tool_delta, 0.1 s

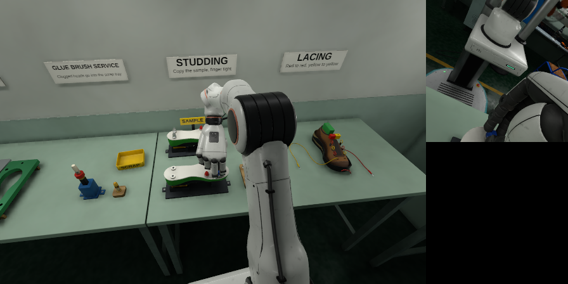R 24 619 519, 2 100 0, -6 0 -100, 3, tips 20 53 177, 34 76 178, 8 78 178, -15 61 79, -31 59 72. Base. Camera 761, 0 67 74, 100 0 0

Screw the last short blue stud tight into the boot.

R500501500499498528498t501500500i500501500m500501500r500501500l501500501 B500500500
